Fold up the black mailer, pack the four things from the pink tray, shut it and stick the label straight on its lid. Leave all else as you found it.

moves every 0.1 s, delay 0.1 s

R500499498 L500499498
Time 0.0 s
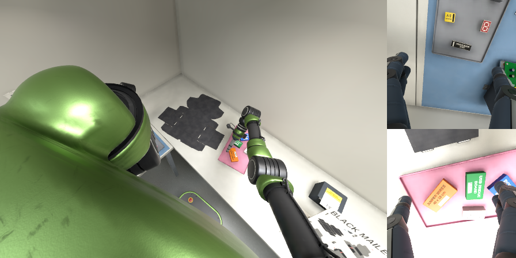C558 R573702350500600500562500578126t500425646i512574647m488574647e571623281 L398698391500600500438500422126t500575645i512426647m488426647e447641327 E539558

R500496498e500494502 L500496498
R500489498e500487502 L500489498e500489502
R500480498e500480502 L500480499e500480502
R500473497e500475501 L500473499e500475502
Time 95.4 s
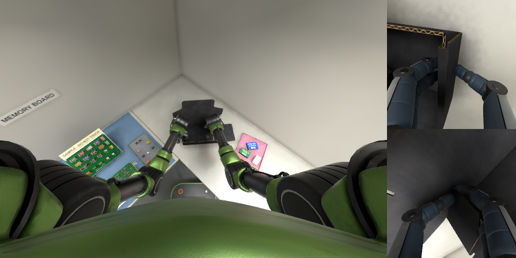C563 R535734368471587540422455543000t500497641i512513648m488509646e557655273 L488728349525596507404526492009t500511642i512485645m488485645e460656266 E500563

L502505500499499511500t500488495i500512496m500513495
Lt500487494i500513495m500513495
Lt500486493m500514495
Lt500485493i500513495
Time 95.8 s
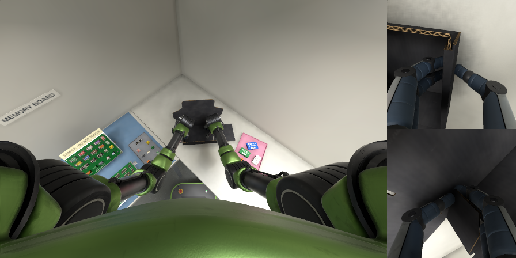C563 R534734369472587540422455543000t500497641i512513648m488509646e557654273 L488728349515599507401515492008t500511643i512486645m488486645e463655269 E500563

hold
hold
L501505499500500501500
L502505499
L503505500
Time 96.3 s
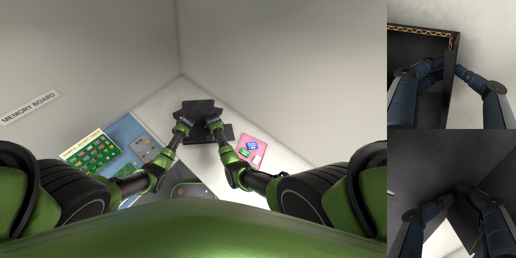C563 R535734369472587540422455543000t500497641i512513648m488509646e557654274 L488728349514599507401514492008t500511643i512486645m488486645e463655270 E500563

L503505500499500501500t500486494i500512496m500513496
L504505500t500489496i500509498m500510497
L505505500500500501500t500493497i500506498m500506498
L505505500500500501500t500497499i500502500m500502500
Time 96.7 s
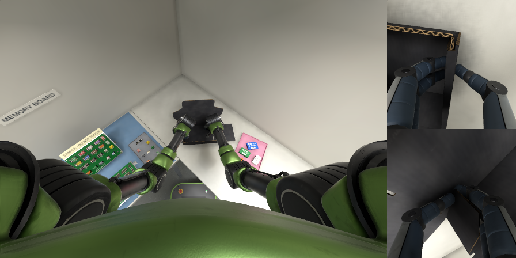C563 R535734369472587540422455543000t500497641i512513648m488509646e557654274 L488728349513599507401513491008t500512643i512487644m488487645e464655270 E500563

L505506500t500499500i500499500m500499500
L506505500t500500499i500497500m500497500
L506503500500501501500t500498499i500499500m500499500
L505502499t500498499i500498500m500498500
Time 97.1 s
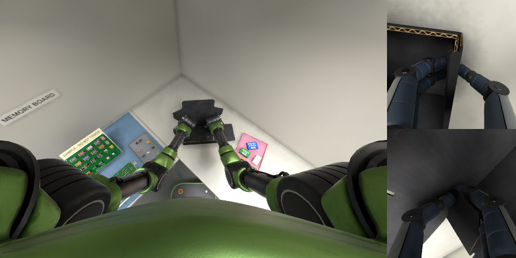C563 R535734368472587540422455543000t500497641i512513648m488509646e557654273 L489729349511599507401512491014t500516644i512486645m488486645e464654271 E500563

L505502499500500501500t500501499i500495500m500495500
L505502499t500507501i500489501m500490501
L505502499t500505501
L503501499500500499500t500504502i500492502m500493502
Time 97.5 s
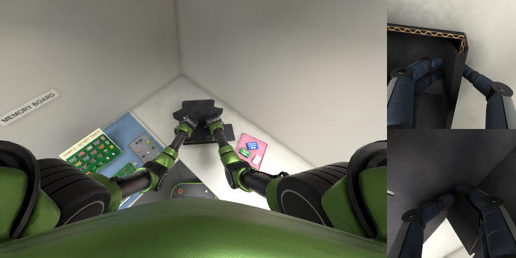C563 R535734368472587540422455543000t500497641i512513648m488509646e557655273 L490729349510599507401511492024t500521644i512480645m488480645e465654271 E500563

L500499499500501497500t500499500i500499501m500499501
L497498499500501496500t500489497i500510498m500510498
L496497499500500496500t500479492i500519495m500518495
L496497499500500496500t500478491i500520494m500520494
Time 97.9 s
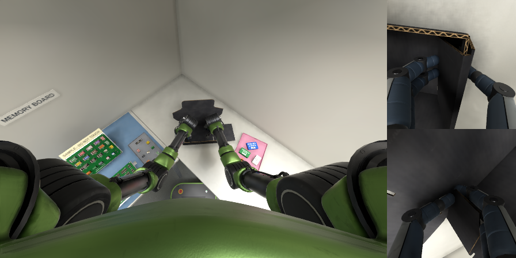C563 R534734368471587540422455543000t500497641i512513648m488509646e557655273 L491729349513599507401513492033t500525645i512475646m488475647e464654270 E500563

L497496500501500495500t500479492i500515495m500516495
L497495501501500495500t500482493i500512496
L497494501501500494500m500511496
L497494501501501494500t500484494i500512496m500513496
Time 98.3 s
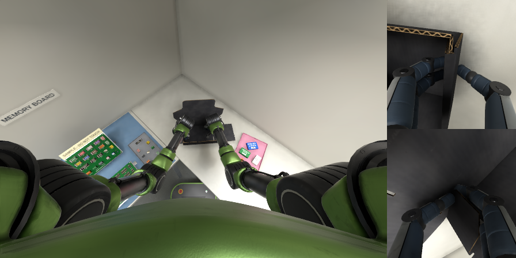C563 R535733368471587539422455543000t500497641i512513648m488509647e557655273 L489729348518598507402518492012t500515642i512486644m488486644e463655268 E500563

L496495500501501495500i500513495m500514495
L496496500500500496500i500514495
L497498499500500497500t500485494i500515495m500516494
L497498499500500497500
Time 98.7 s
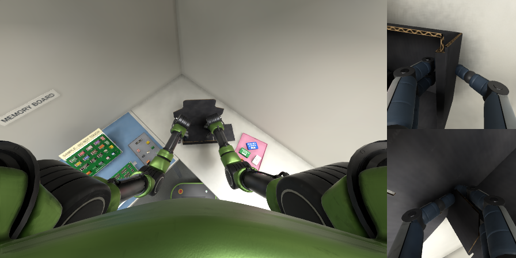C563 R534733368470587539422454543000t500497641i512513647m488509647e557655273 L488728349524597507403524493010t500513642i512485645m488485645e461656267 E500563

L497499499t500485494i500516493m500517493
L498500499500500502500
L499502499500499507500
L500503500499499510500
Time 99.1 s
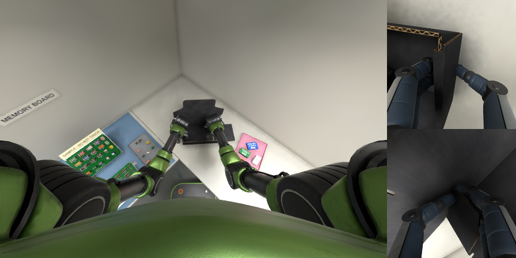C563 R534733368470587539422454543000t500497641i512514647m488509647e557655272 L488728349526596507404526493010t500512643i512485646m488485646e460656266 E500563

L500503500499499511500
hold
hold
hold
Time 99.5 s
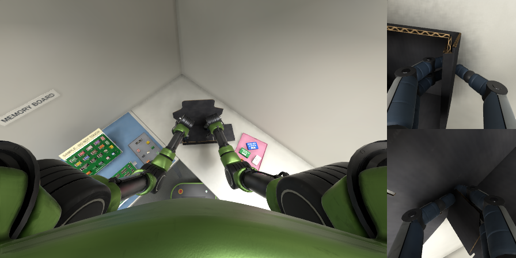C563 R534734368471587539422455543000t500497641i512513648m488510647e557655273 L488730349515599507401515492009t500513643i512486645m488486645e463655269 E500563

L499499499500500501500
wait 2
L500499499
L501499499500500501500
L502499499
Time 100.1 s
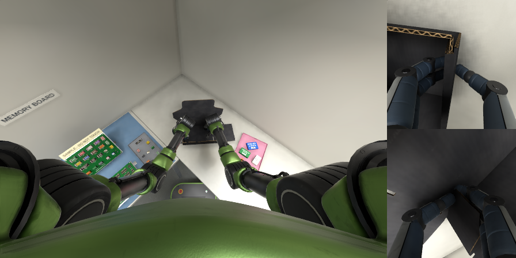C563 R534734368471587539422455543000t500497641i512513648m488510647e557655273 L488730349514599507401514492009t500513643i512487645m488487645e463655269 E500563

L503499499500500501500t500488495i500511496m500512495
Lt500491497i500508497m500509496
L503499500500500501500t500494498i500505498m500506498
L504500500t500497499i500502499m500502499
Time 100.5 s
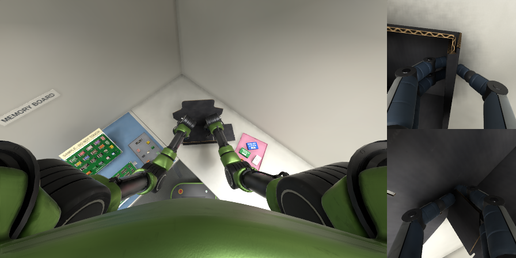C563 R535734368472587539422455543000t500497641i512513648m488510647e557655273 L489730349513599507401513492010t500514644i512487645m488487645e464655269 E500563

L504500500500500501500t500499499i500499500m500499500
L504500500t500500499i500498500m500498500
L504500500500500501500t500498499i500499500m500499500
L505501500t500498499i500499500m500499500
